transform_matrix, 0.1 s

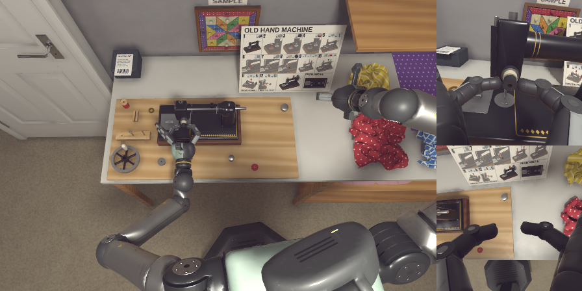R 541 -270 377, 57 0 -82, -13 -99 -9, 28, tips 0 -24 129, 23 99 133, 0 22 131, -23 101 131. L 631 223 145, 99 -13 6, -13 -99 2, 19, tips 0 19 128, 23 -100 132, 0 -18 130, -23 -103 129. Base. Camera 140 157 1199, 34 -5 -94, -16 -99 -1
right matrix: 0.813 -0.135 0.566 0.541 -0.160 -0.987 -0.005 -0.270 0.559 -0.087 -0.824 0.377; gripper: 0.028; thumb: 0.000 -0.024 0.129; index: 0.023 0.099 0.133; middle: 0.000 0.022 0.131; ring: -0.023 0.101 0.131
left matrix: -0.055 -0.133 0.990 0.631 0.030 -0.991 -0.131 0.223 0.998 0.022 0.058 0.145; gripper: 0.019; thumb: 0.000 0.019 0.128; index: 0.023 -0.100 0.132; middle: 0.000 -0.018 0.130; ring: -0.023 -0.103 0.129
base: 0.000 0.000 0.000

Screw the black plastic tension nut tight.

right index: 0.023 0.103 0.129; middle: 0.000 0.021 0.131; ring: -0.023 0.103 0.129
left matrix: -0.064 -0.124 0.990 0.631 -0.031 -0.992 -0.126 0.223 0.997 -0.039 0.060 0.145; gripper: 0.011; thumb: 0.000 0.014 0.128; index: 0.023 -0.103 0.129; middle: 0.000 -0.013 0.130
